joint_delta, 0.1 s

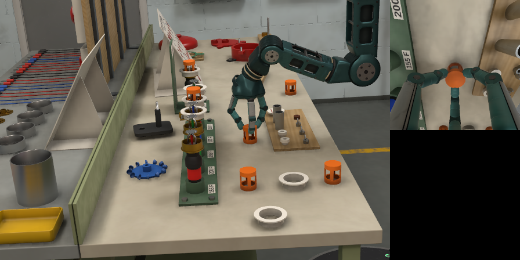R joints -10 -8 122 -20 -79 -152, 383 18 51, 0 0 -100, -94 35 0, 35, tips 0 -25 152, 23 13 152, -22 13 152. Torso joints 696. Base. Camera 346 1665 668, 11 -93 -35, -99 -9 -7

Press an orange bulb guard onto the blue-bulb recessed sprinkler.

R500500500500500500484t500527485i467480478m533481478 B500500500
